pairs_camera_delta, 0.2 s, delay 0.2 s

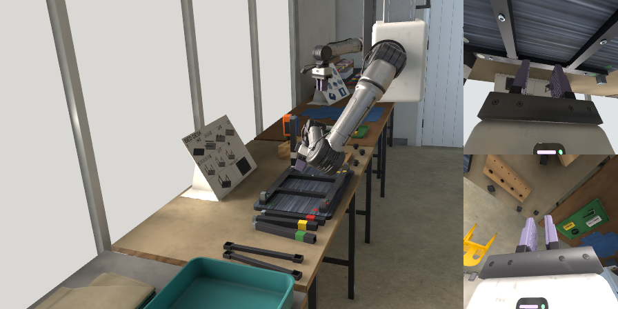R 454 -334 2158, 7 94 32, -46 -25 85, 16. L 294 47 1824, -25 85 47, -42 34 -84, 38. Base. Camera 754, -8 -94 -32

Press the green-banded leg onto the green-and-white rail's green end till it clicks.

R: position x=+0 y=+0 z=+0 rotation rx=+0.1 ry=+0.0 rz=-0.1 | L: position x=-24 y=+53 z=-106 rotation rx=-8.3 ry=+5.9 rz=-17.4
